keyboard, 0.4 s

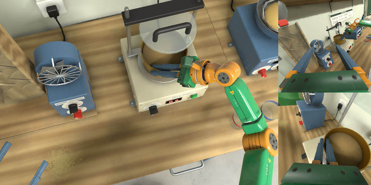R 45 814 357, -78 56 29, 29 -9 95, 8. L -261 661 78, 42 7 90, 88 23 -43, 80. Camera 989, -1 94 33, 100 1 0

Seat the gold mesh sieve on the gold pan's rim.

R> d1 f2 w4 k5 j1 x8
